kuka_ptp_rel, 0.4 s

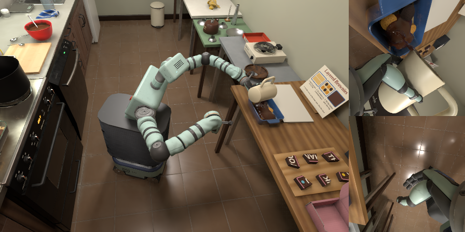R joints 126 89 -78 109 -78 81 -46, 571 -153 949, 29 89 -35, -11 -33 -94, 32, tips 13 17 104, 18 61 105, 3 62 106. L joints 111 65 -70 82 130 -17 165, 785 95 1027, 64 -59 50, -23 47 85, 81, tips 9 12 102, 18 -89 104, 2 -89 104. Torso joints 53. Base. Camera 462 -953 1858, -12 65 -75, 97 23 4

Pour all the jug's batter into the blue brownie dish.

R: GRIP(31.8)
L: PTP_REL {A1 -2.17, A2 -0.64, A3 3.65, A4 -3.02, A5 4.05, A6 -2.41, A7 0.09}
L: GRIP(73.7)
